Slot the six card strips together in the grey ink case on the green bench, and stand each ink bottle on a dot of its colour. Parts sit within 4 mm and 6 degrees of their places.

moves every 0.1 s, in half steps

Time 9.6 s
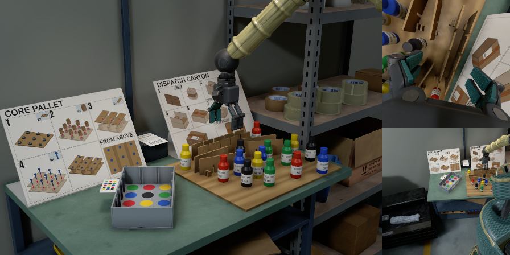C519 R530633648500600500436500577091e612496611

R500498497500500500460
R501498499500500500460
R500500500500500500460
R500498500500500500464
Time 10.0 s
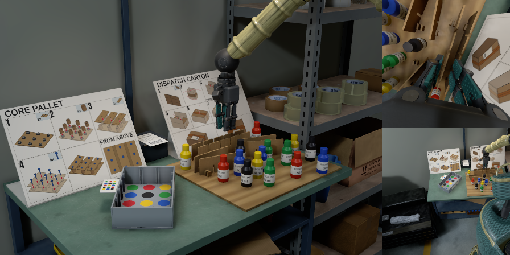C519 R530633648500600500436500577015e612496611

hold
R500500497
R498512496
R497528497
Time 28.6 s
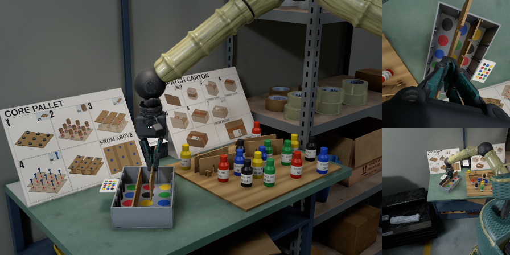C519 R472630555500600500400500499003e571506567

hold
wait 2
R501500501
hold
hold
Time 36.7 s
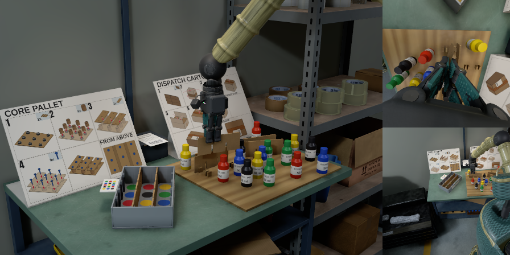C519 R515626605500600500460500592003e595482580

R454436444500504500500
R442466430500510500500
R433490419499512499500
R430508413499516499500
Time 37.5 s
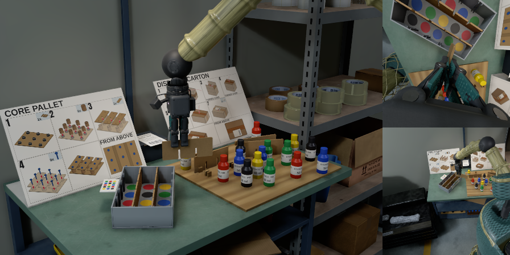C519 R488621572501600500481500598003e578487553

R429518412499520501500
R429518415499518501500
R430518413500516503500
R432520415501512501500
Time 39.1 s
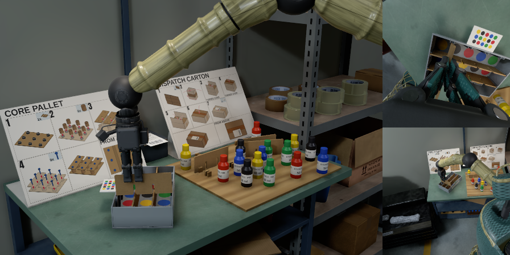C519 R459631537505600500499500600003e559513530

R487524499502500486500
R490516499
R497508500500500503500
R503512500500500511500
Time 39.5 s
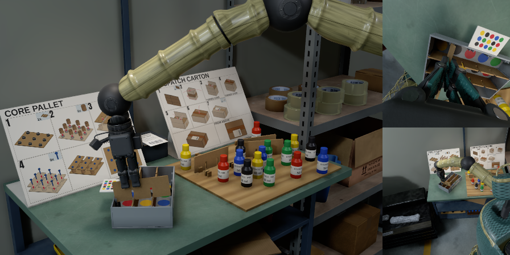C519 R458635537511599501499499600003e556521529

R506522500501500517500
R508538500501500517500
R510548501499500516500
R507550501
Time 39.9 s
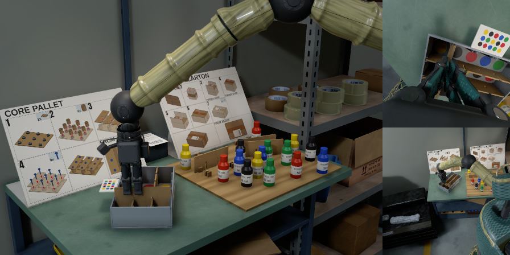C519 R459642537500600501499499600003e557516530

R504544501
R503536500
R501530499
R503518500
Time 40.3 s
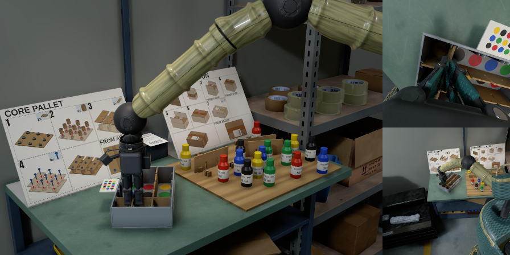C519 R459648537499600501499499600003e556520530

R503514500500500503500
hold
hold
R503514500501500501510
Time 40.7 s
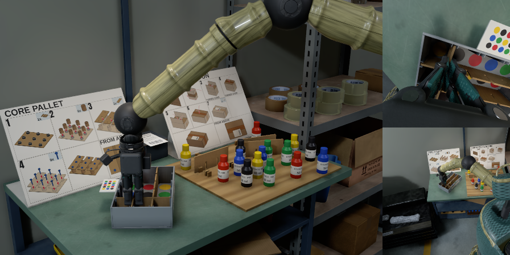C519 R459648537499600501499499600003e556520530

R503514500501500501508
hold
hold
R500490500
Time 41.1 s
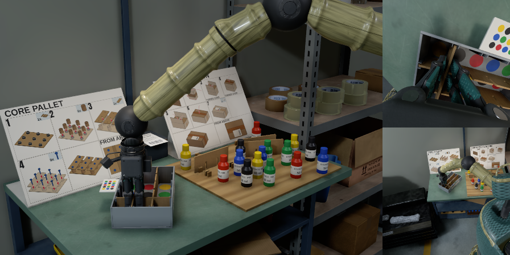C519 R460650537498600501499499600014e556521530

R500474500
R501456501
R508444512
R519442529
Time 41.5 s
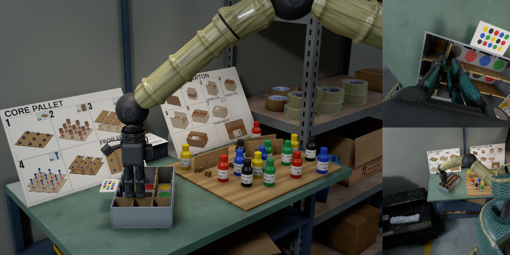C519 R461641539498600502499498600014e558515530

R537454554499494499500
R551466577499488499500
R559478590500482500500
R561484593500478500500
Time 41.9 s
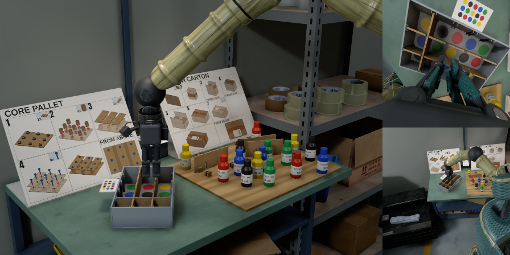C519 R472634556498600501488499599014e565503541

R561488590500472497500
R559490590500468497500
R561494590500466497500
R561494593500464497500
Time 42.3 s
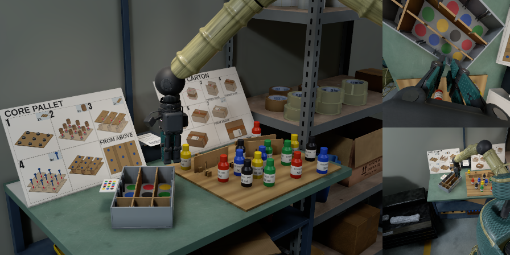C519 R486632576499600500464499593014e573496558

R560494591500464500500
R561496590500466500500
R561496590500470497500
R560496591500476497500
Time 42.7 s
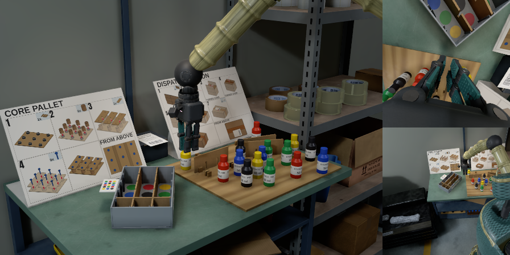C519 R499631596500600500443500582014e583493576

R560500588501482499500
R558502584501488499500
R548504569
R533506550500498500500
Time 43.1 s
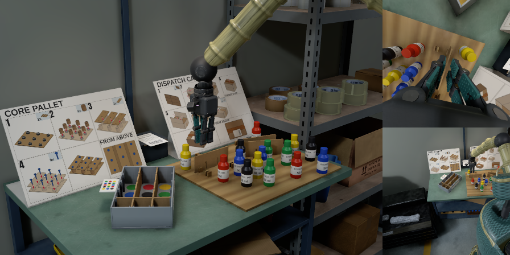C519 R510632612500600500437500577014e593492588

R515504522
R503502506
hold
hold
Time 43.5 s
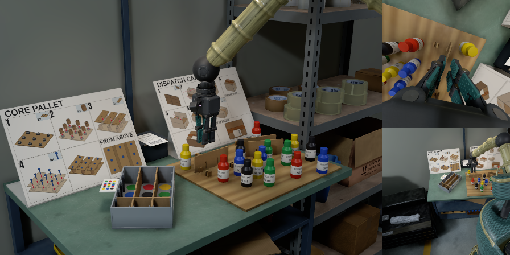C519 R511633614500600500436500577014e594492591

R500514500
R500534500
R500552500
R501558499
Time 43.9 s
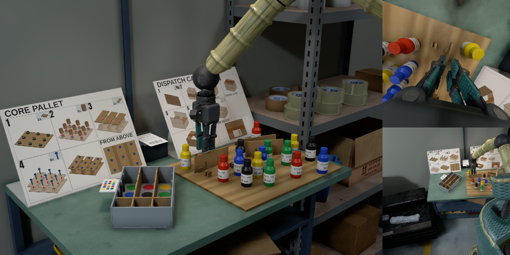C519 R511641615500600500437500577014e592496591

R501550499
R501536499
R500518497
hold
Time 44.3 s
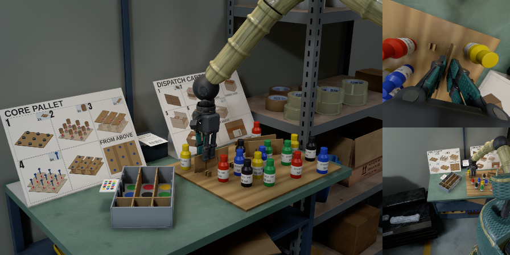C519 R511648614500600500437500577014e589502592

hold
R501498499500502500486
hold
R500500500
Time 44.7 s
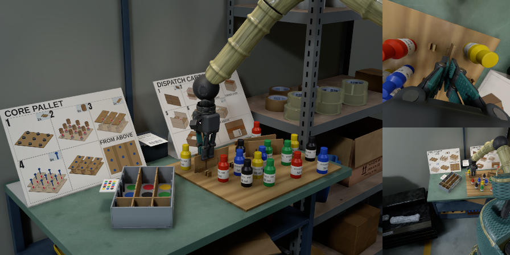C519 R511648614500600500437500578003e588501592

hold
R500498500
R500488500
R500476500
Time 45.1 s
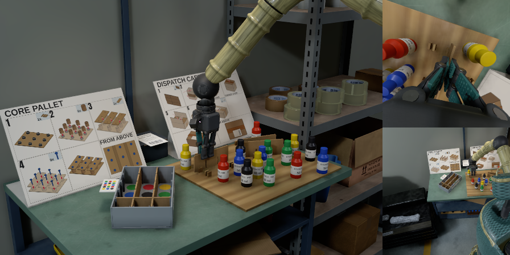C519 R511646615500600500437500578003e589501592

R501470499
R501472499
R499484499
R499496499
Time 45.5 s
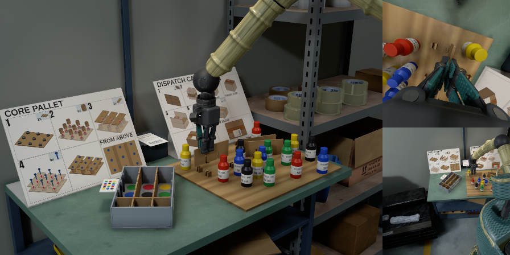C519 R511642614500600500437500578003e591498592

hold
hold
R498478496
R494458489
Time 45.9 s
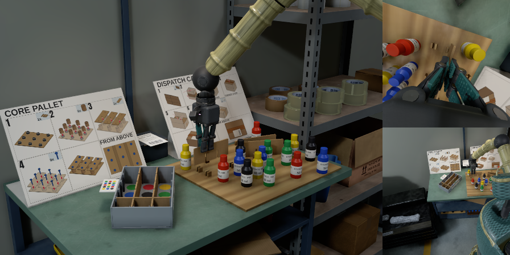C519 R511639614500600500437500578003e591497591

R476444470
R460446449501504499500
R445460433501512499500
R439476422500520500500
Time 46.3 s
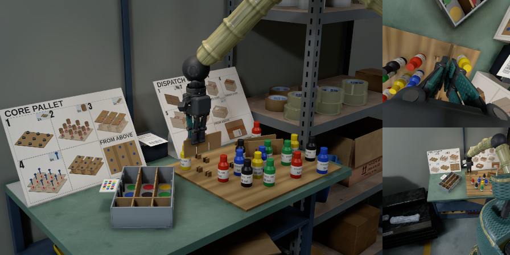C519 R502629602500600500442500582003e589492583

R436488419500526500500
R436494419500532500500
R435498418500536500500
R433500416500538500500
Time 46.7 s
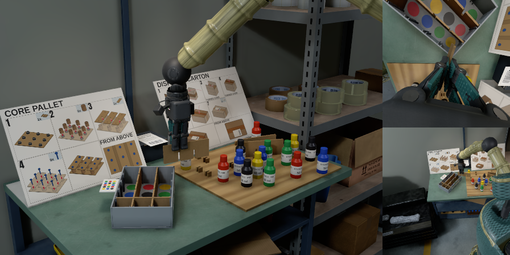C519 R487628585501600500464500593003e578494567

R435498418499538501500
R436498419499536501500
R436500419500532500500
R436500419501528501500
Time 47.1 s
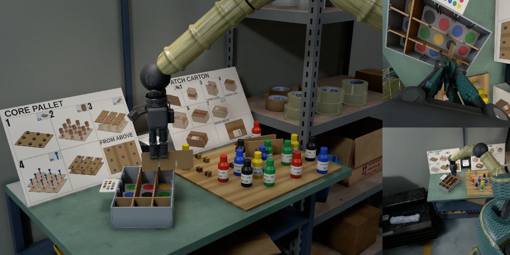C519 R473628567501600500490500599003e569499551

R436502419501522501500
R439502422499514501500
R454508438499506501500
R467510459
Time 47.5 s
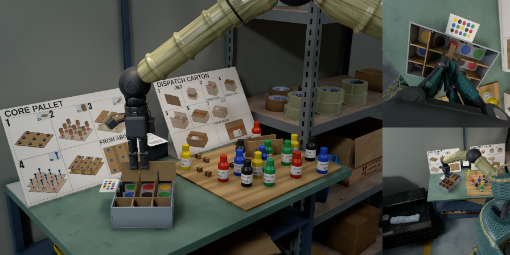C519 R461629552500600500499500600003e562507539

R485508481
R496502496
R500498500
hold
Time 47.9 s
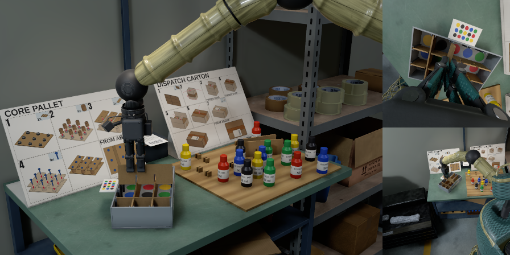C519 R460630550500600500499500600003e561509538

R500500500500500497500
R496510499500502492500
R491520497502502486500
R486526498502500483500
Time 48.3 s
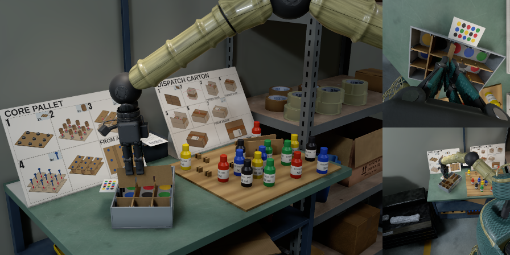C519 R459632550508600501500499600003e559515537

R486522498501500484500
R490516499
R497510500500500503500
R503514500500500511500
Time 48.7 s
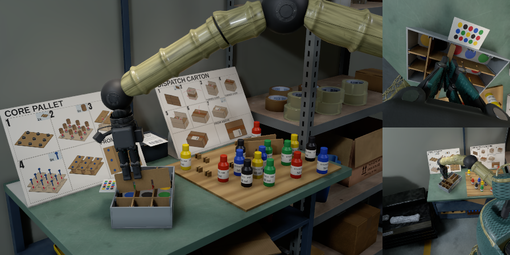C519 R457635550511599501500499600003e556524537

R506522500501500517500
R508538500501500517500
R510548501499500516500
R507550501
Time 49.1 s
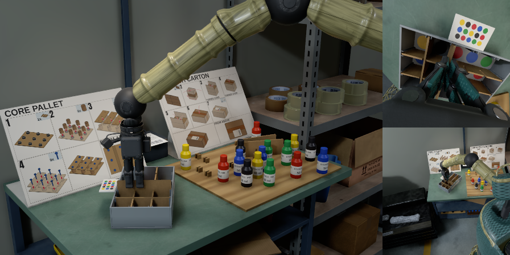C519 R459643550500600500500500600003e558518538

R503544500500500503500
R503538500
R503528497
R503516497
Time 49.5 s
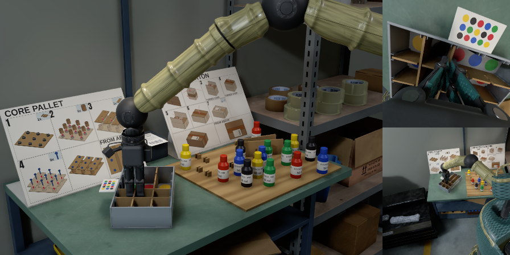C519 R459648550499600501500499600003e556522538

hold
hold
R503512500500500500510
R503512500500500500508
hold
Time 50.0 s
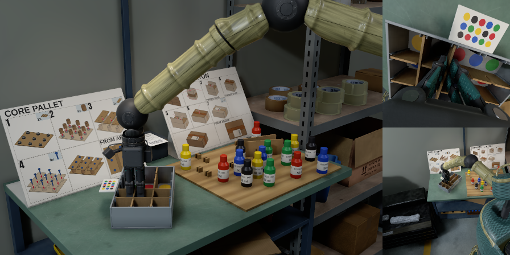C519 R459650550499600501500499600016e556523538

hold
R501484499
R501466499
R504450504
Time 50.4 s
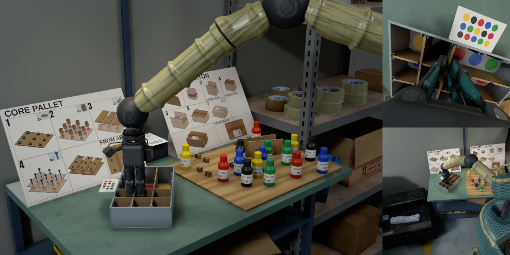C519 R459647550499600501500499600014e557520538

R513442512
R532446530
R556460552500498500500
R570472568
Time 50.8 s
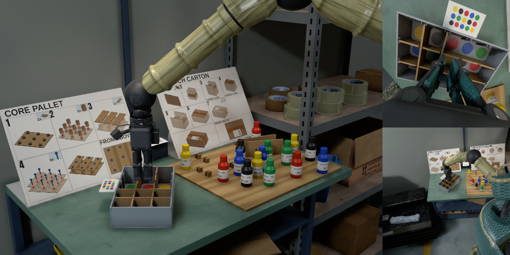C519 R466636557499600501499499600014e562508542

R575482572500498500500
R576488574499496499500
R576490571499494499500
R576492574501494499500
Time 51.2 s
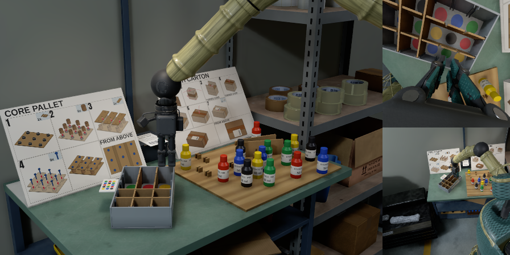C519 R483633572498600500496500600014e571496553

R578494572501494499500
R578496572500494497500
R576496574500494497500
R576496574500494500500
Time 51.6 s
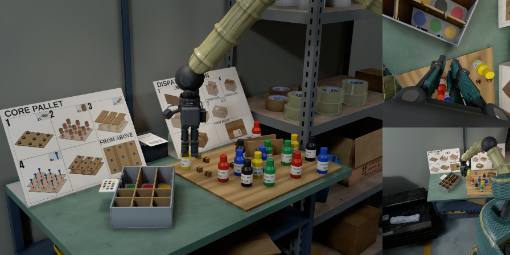C519 R500633588499600500491500600014e580489565

R576494571500494500500
R578496572500492497500
R576496571500492497500
R576496574501494499500
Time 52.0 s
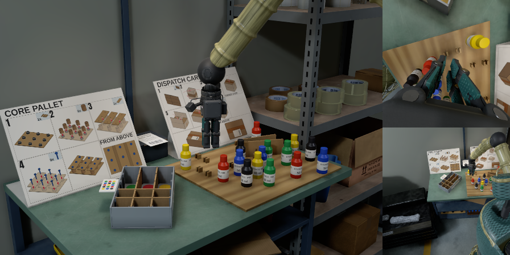C519 R517632604500600500486500599014e591484577

R576496571501494499500
R578496572501494499500
R576496571500494500500
R578496572499496499500
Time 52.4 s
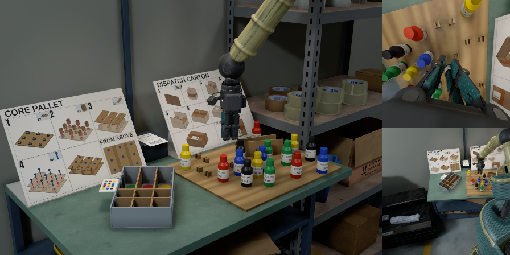C519 R534631620499600500481500598014e603481589

R578498572500496497500
R576500571
R576500571
R566502561
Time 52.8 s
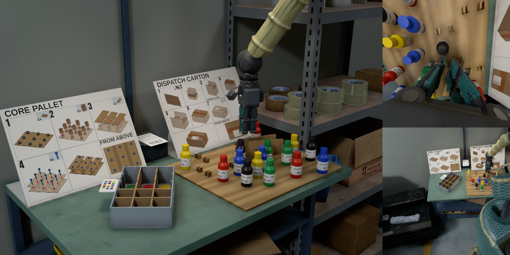C519 R550631636500600500480500598014e615480599

R550508546
R529508527
R510502510
hold
